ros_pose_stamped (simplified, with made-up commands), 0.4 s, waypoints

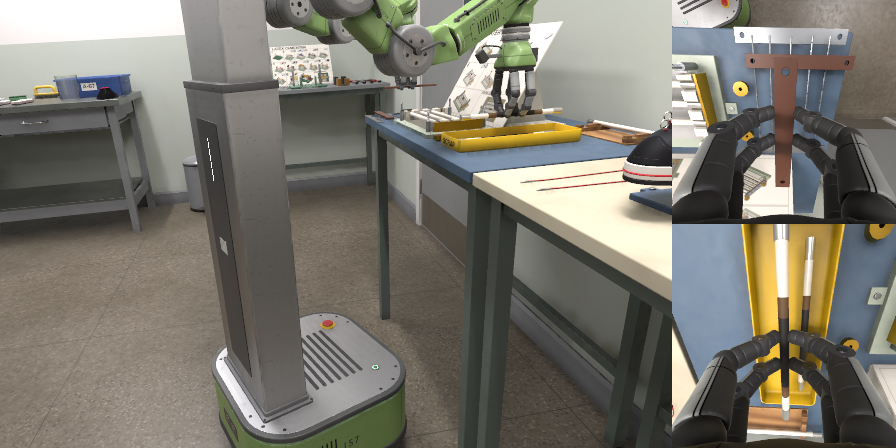R 464 -249 896, -2 -4 -100, 34 94 -5, 5, tips 18 -10 146, 18 11 146, -18 11 146, -18 -10 146. L 594 300 926, 1 0 -100, 36 93 0, 16, tips 18 16 146, 18 -16 146, -18 -16 146, -18 16 146. Base. Camera -446 -997 1055, 46 81 -35, 86 -51 -6
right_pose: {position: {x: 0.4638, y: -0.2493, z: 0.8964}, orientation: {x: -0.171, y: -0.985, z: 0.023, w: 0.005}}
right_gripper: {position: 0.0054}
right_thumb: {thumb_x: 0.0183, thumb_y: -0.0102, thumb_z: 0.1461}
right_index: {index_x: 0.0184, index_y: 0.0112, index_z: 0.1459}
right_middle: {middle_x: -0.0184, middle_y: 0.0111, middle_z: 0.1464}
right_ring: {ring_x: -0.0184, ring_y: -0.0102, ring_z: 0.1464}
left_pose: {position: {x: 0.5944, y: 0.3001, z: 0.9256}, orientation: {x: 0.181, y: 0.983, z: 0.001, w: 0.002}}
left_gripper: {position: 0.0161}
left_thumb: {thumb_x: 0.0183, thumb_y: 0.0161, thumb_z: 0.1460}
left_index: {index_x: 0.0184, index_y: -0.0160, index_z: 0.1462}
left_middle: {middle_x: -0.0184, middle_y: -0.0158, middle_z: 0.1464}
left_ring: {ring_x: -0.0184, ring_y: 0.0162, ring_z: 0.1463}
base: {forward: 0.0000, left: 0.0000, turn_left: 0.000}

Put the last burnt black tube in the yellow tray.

right_pose: {position: {x: 0.4648, y: -0.2544, z: 0.8857}, orientation: {x: -0.188, y: -0.982, z: 0.027, w: 0.003}}
right_gripper: {position: 0.0000}
right_thumb: {thumb_x: 0.0183, thumb_y: 0.0008, thumb_z: 0.1408}
right_index: {index_x: 0.0184, index_y: -0.0040, index_z: 0.1387}
right_middle: {middle_x: -0.0184, middle_y: -0.0060, middle_z: 0.1386}
right_ring: {ring_x: -0.0184, ring_y: 0.0069, ring_z: 0.1379}
left_pose: {position: {x: 0.5942, y: 0.3001, z: 0.9259}, orientation: {x: 0.181, y: 0.983, z: 0.002, w: 0.002}}
left_gripper: {position: 0.0014}
left_thumb: {thumb_x: 0.0183, thumb_y: -0.0008, thumb_z: 0.1385}
left_index: {index_x: 0.0184, index_y: 0.0072, index_z: 0.1361}
left_middle: {middle_x: -0.0184, middle_y: 0.0092, middle_z: 0.1351}
left_ring: {ring_x: -0.0184, ring_y: -0.0087, ring_z: 0.1348}
